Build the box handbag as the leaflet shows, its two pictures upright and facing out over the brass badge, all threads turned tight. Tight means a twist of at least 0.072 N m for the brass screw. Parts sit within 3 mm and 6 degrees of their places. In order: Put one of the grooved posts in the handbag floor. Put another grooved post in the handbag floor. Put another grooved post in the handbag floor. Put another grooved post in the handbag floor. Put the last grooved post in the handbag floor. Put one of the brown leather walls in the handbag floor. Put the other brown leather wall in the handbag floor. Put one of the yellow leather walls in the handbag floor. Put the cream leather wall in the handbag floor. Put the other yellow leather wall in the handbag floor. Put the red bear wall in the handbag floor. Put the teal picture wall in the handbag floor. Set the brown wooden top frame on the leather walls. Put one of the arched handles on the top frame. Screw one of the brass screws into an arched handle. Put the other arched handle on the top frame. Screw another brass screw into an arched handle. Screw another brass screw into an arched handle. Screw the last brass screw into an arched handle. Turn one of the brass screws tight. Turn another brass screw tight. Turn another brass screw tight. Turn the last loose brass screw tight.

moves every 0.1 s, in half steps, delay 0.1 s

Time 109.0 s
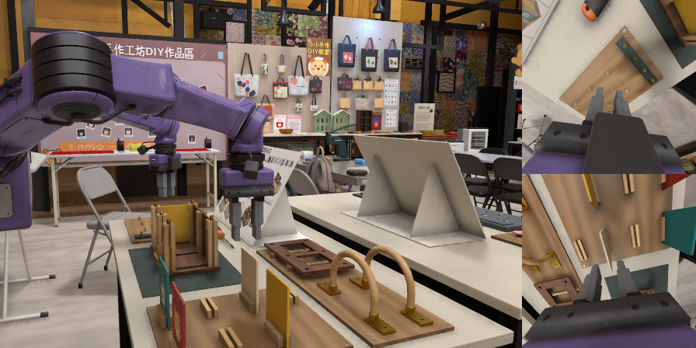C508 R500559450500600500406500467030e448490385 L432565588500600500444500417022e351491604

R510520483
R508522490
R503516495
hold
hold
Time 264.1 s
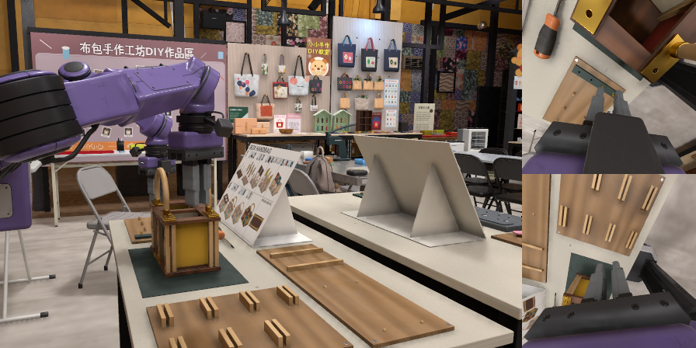C508 R477542448500600500436500423015e441501373 L432568559500600500435500424021e364477593

L487572538502480500500e502528516
L490558527e505524511
L492550518502492500500
L495540512
L498530507
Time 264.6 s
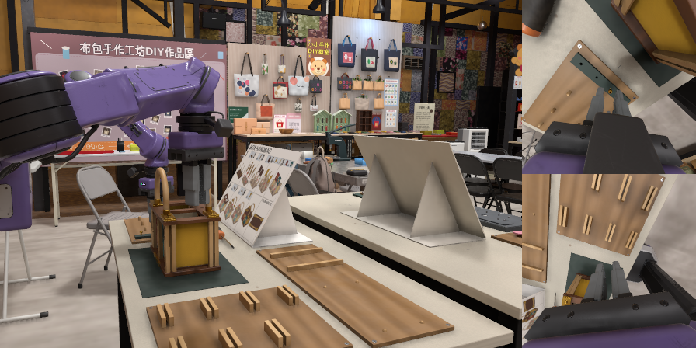C508 R477542448500600500436500423015e441501373 L430582565500600500444500417021e366482595

L500518502
hold
hold
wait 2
L493504498
L486510495498500499500
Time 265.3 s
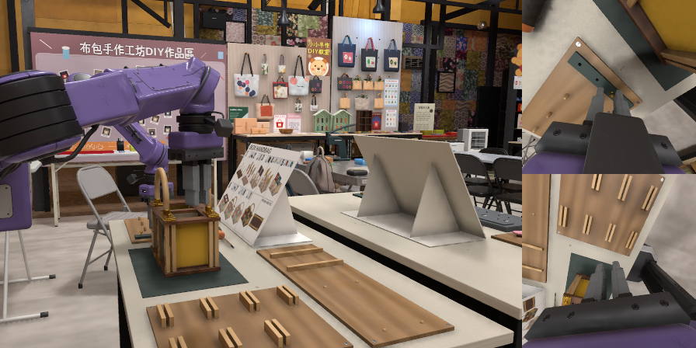C508 R477542448500600500436500423015e441501373 L429585566500600500444500417021e367482595

L484516494
L489518497
L493514498
hold
hold
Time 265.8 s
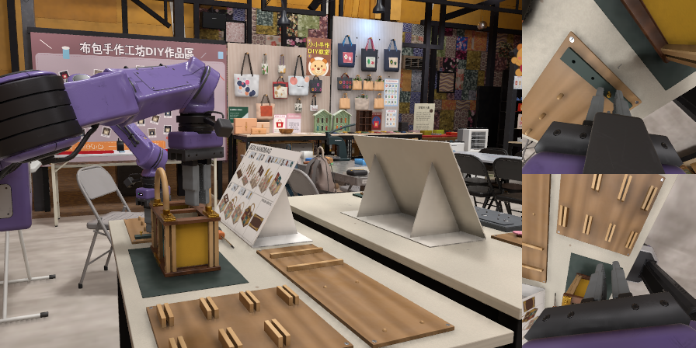C508 R477542448500600500436500423015e441501373 L427587565501600499444500417021e366483596

hold
L500500500500500500479
hold
hold
hold
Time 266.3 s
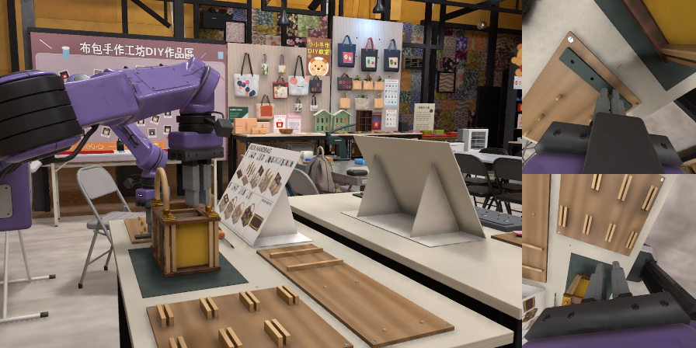C508 R477542448500600500436500423015e441501373 L427588565501600499444500417008e366483596

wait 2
L500490500
L500476500
L505452497
L513430493e487472491
L530410480e498466482
L550398469e512464472
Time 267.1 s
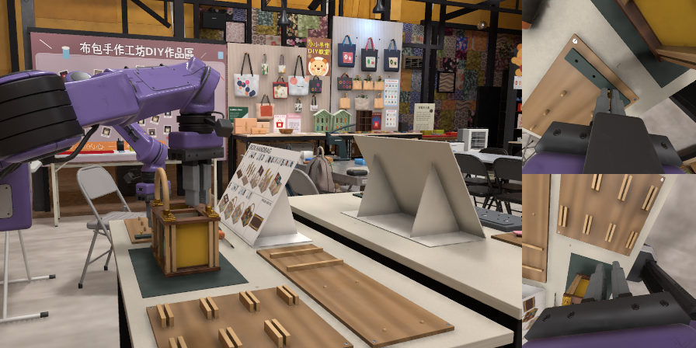C508 R477542448500600500436500423015e441501373 L428580564501600499444500417008e364479595

L566392459e528462460
L576390455500500502500e538464454
L582396449e547468448
L586406446e556474443
L589428444e564486439
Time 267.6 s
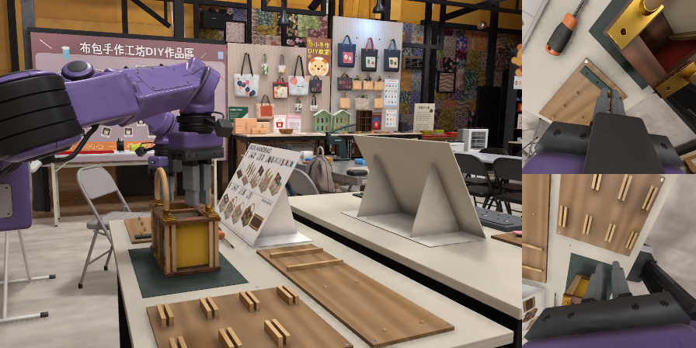C508 R477542448500600500436500423015e441501373 L442559556500600500444500417008e371472586

L588448446e566496441
L577474453e562508448
L563492462e552512459
L541508476e535514475
L522514489e521510487
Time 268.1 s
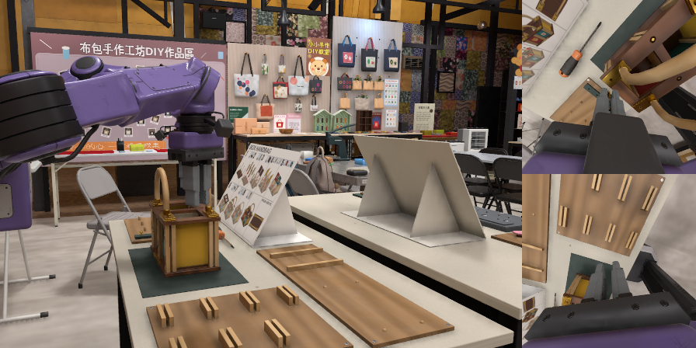C508 R477542448500600500436500423015e441501373 L457551547499600500444499417008e383473575

L509514496e510508498
hold
hold
hold
hold
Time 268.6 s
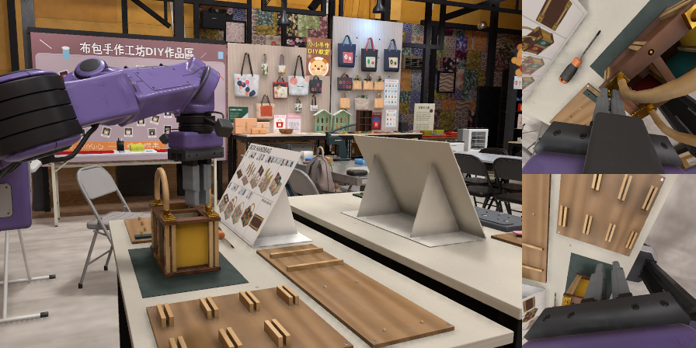C508 R477542448500600500436500423015e441501373 L459553546500600500444500417008e384474575

L498502500
L496506499502498500500
L494510499
L496512499
L496514499
L498514500
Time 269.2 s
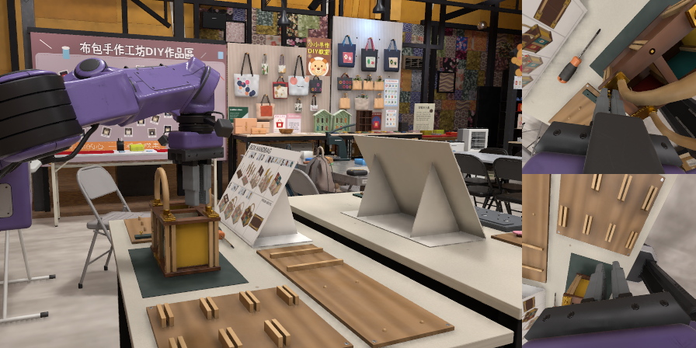C508 R477542448500600500436500423015e441501373 L459555545500600500445501416008e384474575

L500516500
L500516500
L500498500
hold
hold
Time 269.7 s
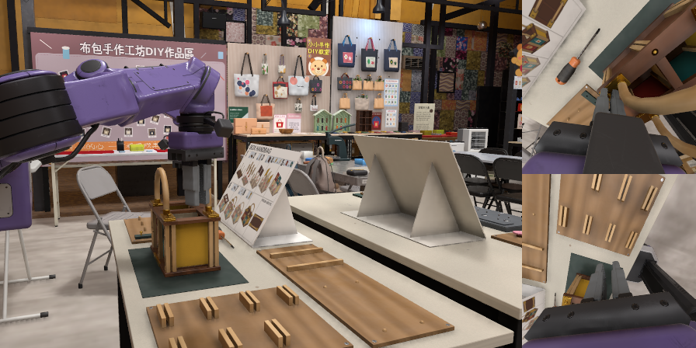C508 R477542448500600500436500423015e441501373 L459556545500600500445501416008e385474575

L498496500
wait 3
L500502500
hold
L500504500
hold
L500506500
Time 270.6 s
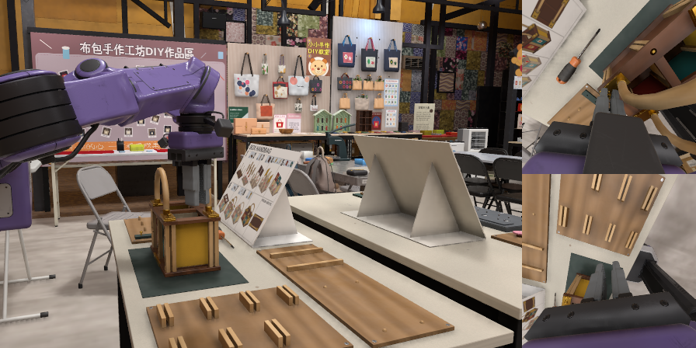C508 R477542448500600500436500423015e441501373 L459556545500600500445501416008e385474575

hold
L498504500
L498504500
L498504500
L500506500
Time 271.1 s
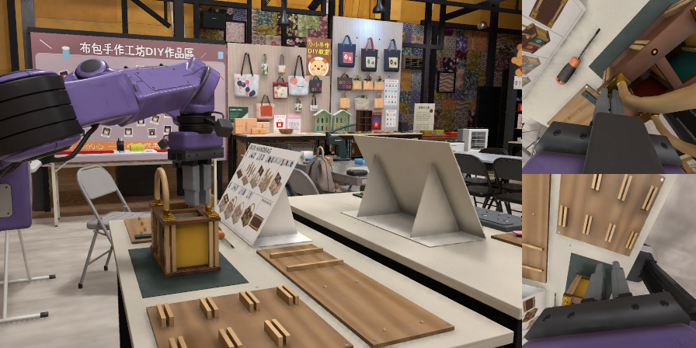C508 R477542448500600500436500423015e441501373 L459557545500600500445501416008e385474575

hold
L500506500
L498504500
L498504500
hold
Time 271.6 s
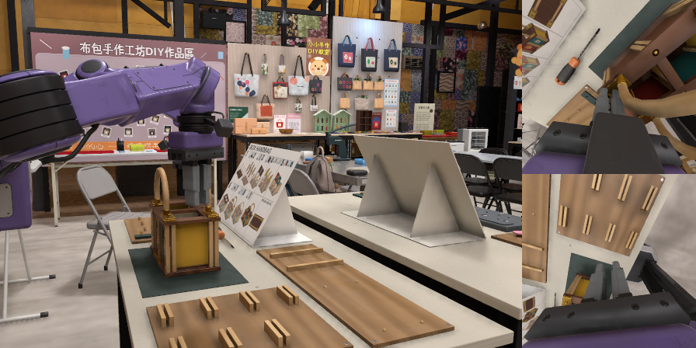C508 R477542448500600500436500423015e441501373 L459558545500600500445501416008e385475575

hold
hold
L500504500
hold
hold
L500502500
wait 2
L500504500
L498504499
L498504500
L499502502
L500502502
hold
L500504502
L502504501
